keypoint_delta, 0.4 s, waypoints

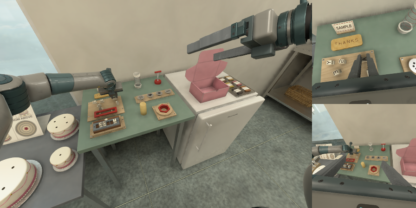R 154 144 392, -59 50 63, 81 36 47, 128. L -287 538 669, -18 84 52, 95 0 32, 18. Base. Camera 576, 0 67 74, 100 0 0

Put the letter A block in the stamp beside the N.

R499500500500500500500499500 L488460477521500499527500513 B500500500
